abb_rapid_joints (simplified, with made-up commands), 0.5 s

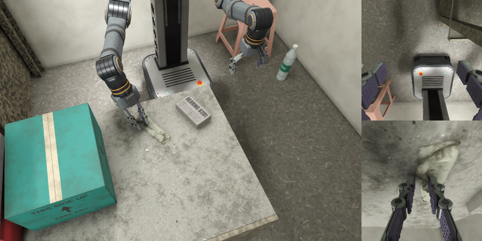R joints 50 21 52 31 -86 -35, 694 -355 807, 35 22 -91, -40 91 7, 22. L joints 45 -16 70 -13 -115 6, 597 96 829, 0 0 -100, 0 -100 0, 106. Torso joints 607. Camera 1212 -388 1590, -52 18 -84, 32 95 1
T_ROB_R: MoveAbsJ [49.6,21.3,52.2,31.4,-85.8,-34.9], v10, fine, tool0;
T_ROB_R: g_MoveTo 21.6;
T_ROB_L: MoveAbsJ [44.6,-16.1,70.3,-12.7,-115.5,5.9], v10, fine, tool0;
T_ROB_L: g_MoveTo 106.0;
Set_torso [606.5];

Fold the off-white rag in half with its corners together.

T_ROB_R: MoveAbsJ [48.8,20.6,53.6,26.2,-81.6,-36.5], v50, fine, tool0;
